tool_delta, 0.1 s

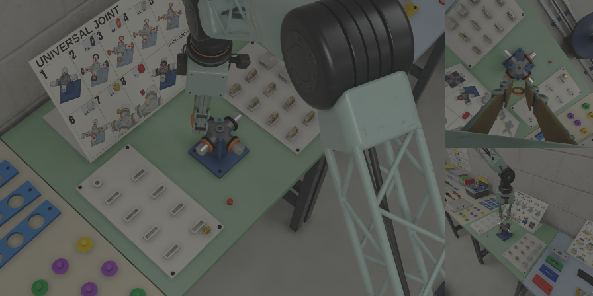R -11 1196 798, -7 100 -1, -3 -1 -100, 35. Base. Camera 1359, 3 86 51, 100 -3 0

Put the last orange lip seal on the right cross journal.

R543457491499498470491 B500500500
